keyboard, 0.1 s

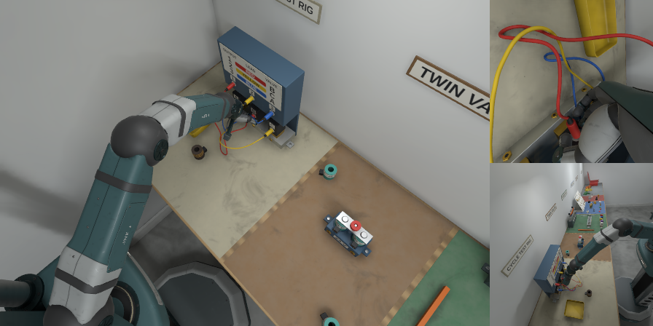R -47 889 615, 70 71 10, -57 46 68, 19, tips 17 24 107, 17 73 107, 6 44 77. Camera 1803, -7 89 45, 100 8 0

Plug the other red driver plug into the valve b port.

> a7 r5 s2 x6 thumb 0 3 -1 index 1 -5 0 middle 1 -1 -2
